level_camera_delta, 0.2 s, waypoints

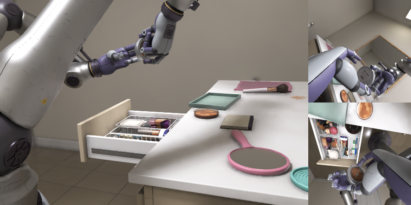R -34 48 950, -67 25 70, 3 95 -31, 33, tips 15 12 137, 26 91 138, 5 32 79, -11 28 71. L -61 55 984, 71 -20 -68, -65 20 -73, 94, tips 17 3 137, 28 -107 139, 6 -108 138, -11 -31 88. Camera 427, -1 23 97, 100 4 0

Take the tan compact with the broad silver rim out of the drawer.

R501501518502504499484t507540491i496458488m500500500r500500501 L502499516506499499495t500498500i500502500m500505500r500500499
